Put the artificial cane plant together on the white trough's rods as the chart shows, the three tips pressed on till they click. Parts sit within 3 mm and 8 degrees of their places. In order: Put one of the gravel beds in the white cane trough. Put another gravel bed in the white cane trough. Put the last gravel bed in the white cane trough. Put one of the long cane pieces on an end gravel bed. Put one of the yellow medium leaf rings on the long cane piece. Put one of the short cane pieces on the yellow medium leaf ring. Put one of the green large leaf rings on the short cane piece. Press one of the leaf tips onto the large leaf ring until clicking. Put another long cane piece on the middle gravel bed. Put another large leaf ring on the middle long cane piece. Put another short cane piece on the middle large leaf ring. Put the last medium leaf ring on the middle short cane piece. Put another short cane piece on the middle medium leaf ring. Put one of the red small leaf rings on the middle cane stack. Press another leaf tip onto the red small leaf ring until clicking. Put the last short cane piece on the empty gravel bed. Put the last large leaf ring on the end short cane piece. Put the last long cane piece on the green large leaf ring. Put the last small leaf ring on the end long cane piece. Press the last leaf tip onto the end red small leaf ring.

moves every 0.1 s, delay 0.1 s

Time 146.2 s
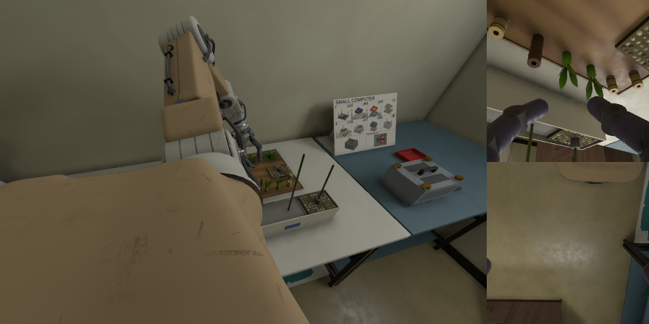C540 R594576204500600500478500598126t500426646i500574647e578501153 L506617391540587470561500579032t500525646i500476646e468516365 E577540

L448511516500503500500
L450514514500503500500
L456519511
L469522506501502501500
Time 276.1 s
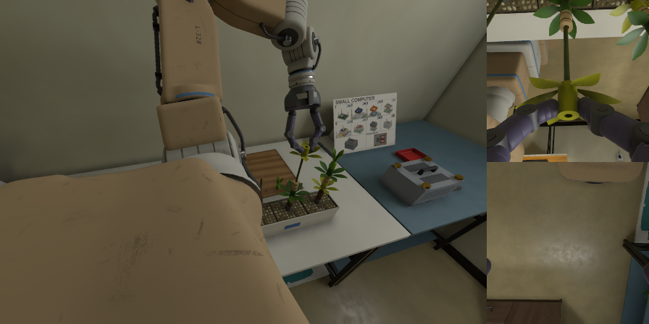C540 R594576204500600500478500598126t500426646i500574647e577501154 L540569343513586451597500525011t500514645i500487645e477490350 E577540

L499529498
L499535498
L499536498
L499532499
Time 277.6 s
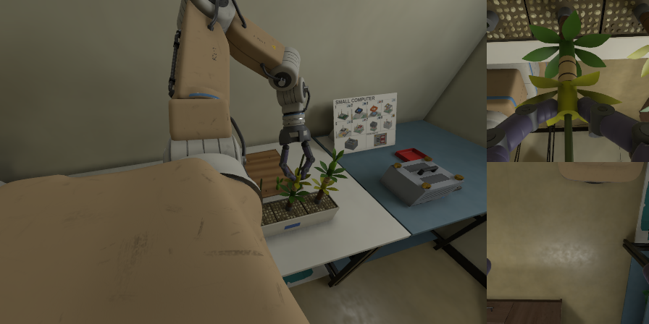C540 R594576204500600500478500598126t500426646i500574647e577501153 L541591343513587451597500525015t500516645i500484646e482500359 E577540

hold
L498497500t500505500i500496500
L497491507t500506500i500495500
L495484515t500505501i500496501
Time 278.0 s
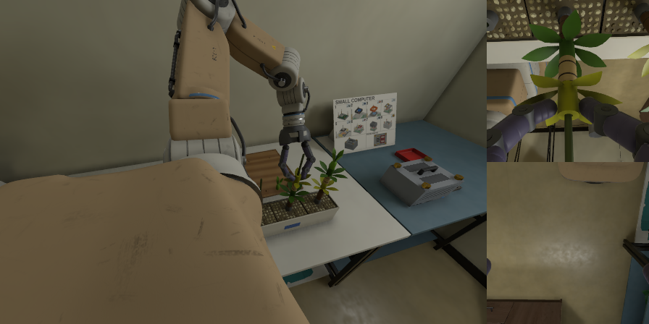C540 R594576204500600500478500598126t500426646i500574647e577501154 L540590344513587452597500525023t500521645i500481646e481499359 E577540

L491478526i500497501
L486478534
L473492530500497500500
L460508521500494500500
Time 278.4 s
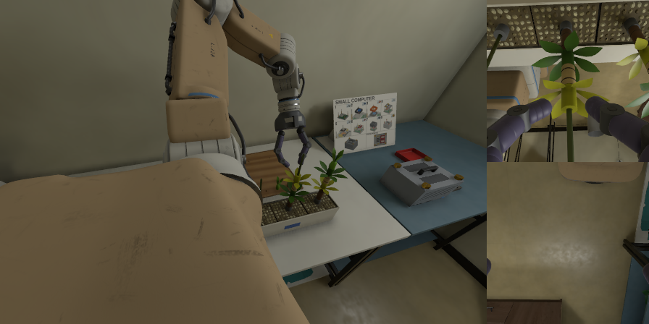C540 R594576204500600500478500598126t500426646i500574647e577501154 L534584357514587452596500527028t500523646i500478647e479496356 E577540

L450519512500492500500
L446523506501491501500
L446525502501491501500
L447525502500491501500
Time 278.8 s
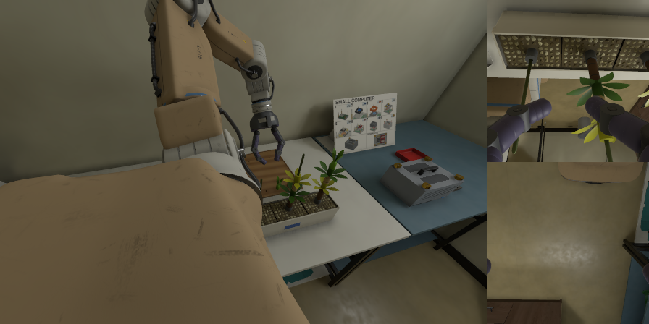C540 R594576204500600500478500598126t500426646i500574647e578501153 L513593361520587454592499539028t500523646i500478647e465499354 E577540

L448524503500491501500
L446524504500491501500
L447524504501491501500
L447525503501491501500
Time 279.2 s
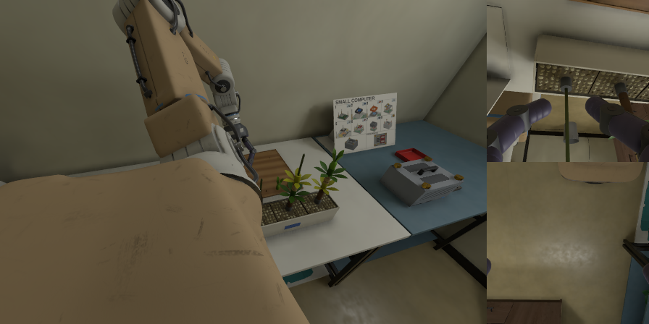C540 R594576204500600500478500598126t500426646i500574647e578501154 L492604363526586457586500551028t500523646i500478647e456501352 E577540

L446525503501491501500
L446525503500491501500
L446524504500490500500
L447525503501491500500
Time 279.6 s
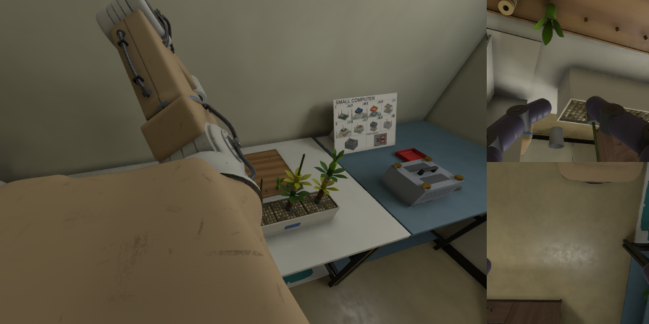C540 R594576204500600500478500598126t500426646i500574647e578501154 L471615365532586460579500562028t500523646i500478647e448508352 E577540

L452528501501492501500
L462530499500493501500
L478528497500495501500
L493524495
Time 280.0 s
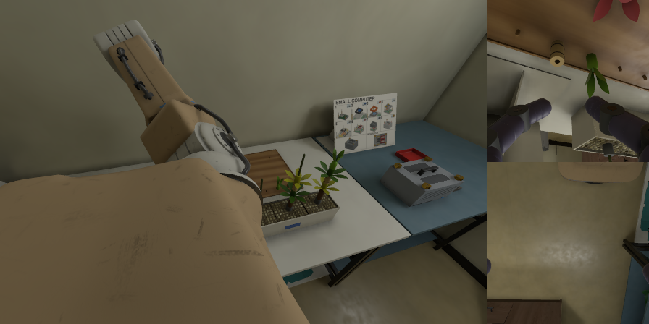C540 R595576204500600500478500598126t500426646i500574647e578501154 L456627366536586463572500569028t500523646i500478647e443519353 E577540

L500514495
L500504497501500501500
hold
hold
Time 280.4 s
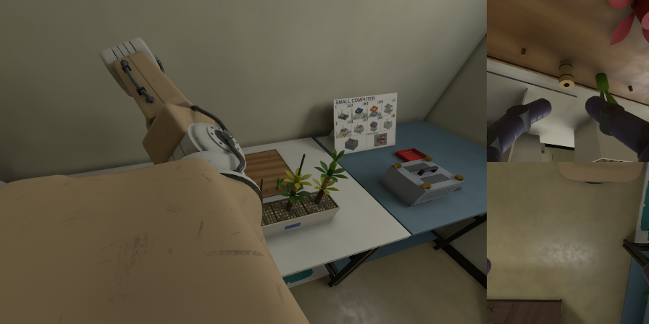C540 R595576204500600500478500598126t500426646i500574647e578501154 L455631365535587464572500570028t500523646i500478647e442521354 E577540

L502506496
L505514493
L508521491
L508523490t500499500i500501500
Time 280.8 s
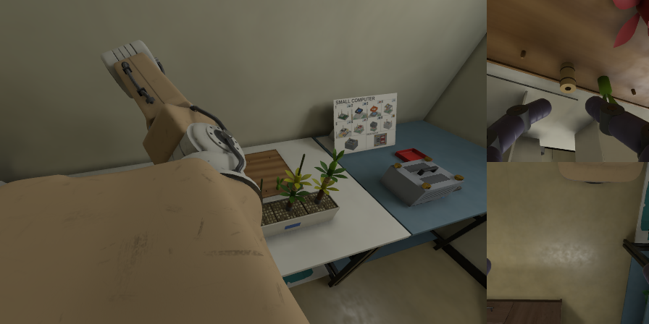C540 R595576204500600500478500598126t500426646i500574647e578501154 L457635363535587464572500570028t500523646i500478647e442525355 E577540

L506521492t500495499i500506499
L504518494t500499500i500501500
L502511496t500499500
L501506497
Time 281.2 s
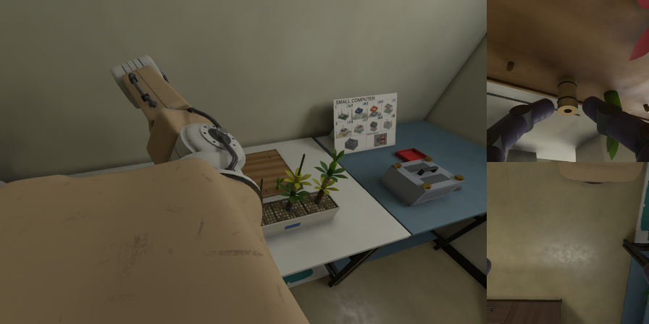C540 R595576204500600500478500598126t500426646i500574647e578501154 L459644361535586464572500570023t500521646i500481646e443531356 E577540

hold
L499500499
hold
Lt500495500i500505500
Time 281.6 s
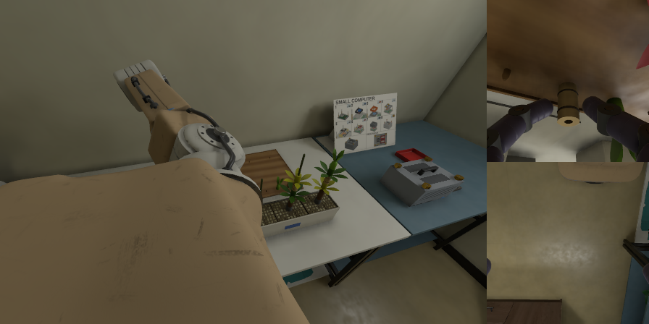C540 R595576204500600500478500598126t500426646i500574647e578501154 L460645361535587464572500570024t500521646i500480646e443531356 E577540

hold
Lt500495500i500505500
Lt500495500i500505500
Lt500495500i500505500
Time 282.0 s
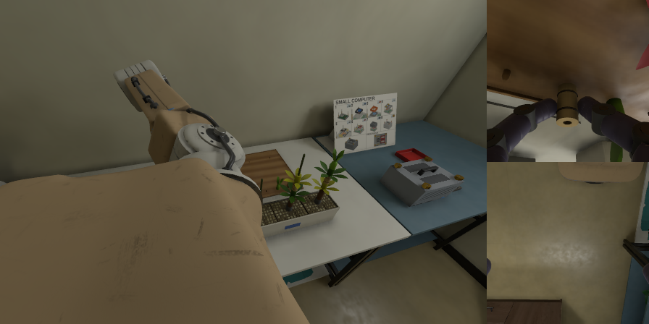C540 R595576204500600500478500598126t500426646i500574647e578501154 L460645361535587464572500570014t500515647i500484647e443531356 E577540

Lt500497499i500505498
Lt500492496i500514494
Lt500486493i500521490
L500497499t500485493i500521490
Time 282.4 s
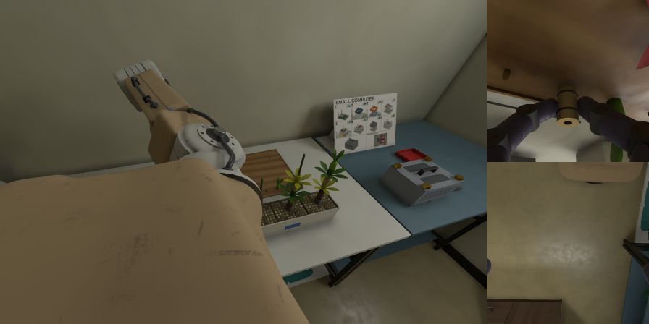C540 R595576204500600500478500598126t500426646i500574647e578501154 L459645361535587464572500570011t500514646i500486646e443531356 E577540

L500495499t500485493i500522490
L499491499
L499487499
L499483499
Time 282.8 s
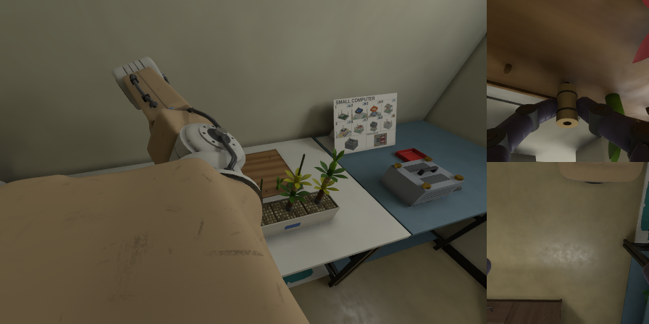C540 R595576204500600500478500598126t500426646i500574647e578501154 L459643361535587464572500570011t500513646i500486646e443529356 E577540

L500479499
L500480499
L500484498
L499488499
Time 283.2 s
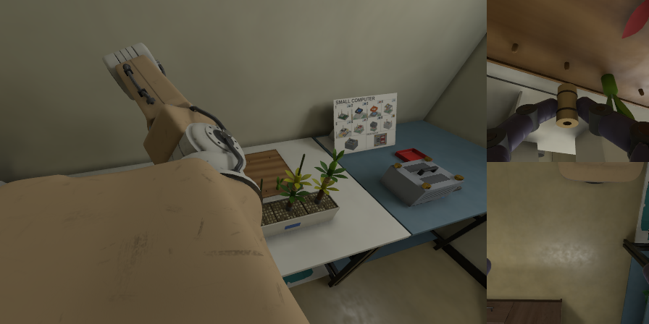C540 R595576204500600500478500598126t500426646i500574647e578501154 L460635360534587464572500570011t500513646i500486646e442522354 E577540

L499494499
hold
hold
L501487499
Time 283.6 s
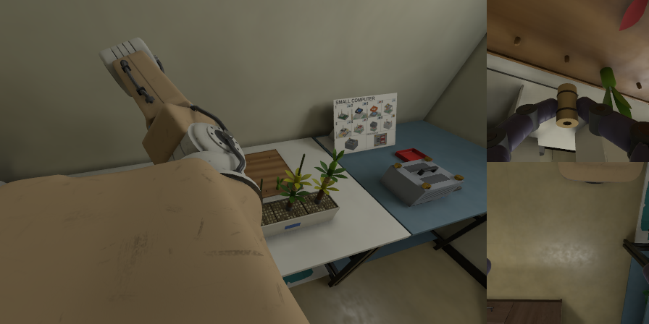C540 R595576204500600500478500598126t500426646i500574647e578501154 L460634361535587464572500570011t500513646i500486646e442521354 E577540

L503474500
L508462503500501500500
L516456506500502500500e507470490
L527456511500504499500e511473493
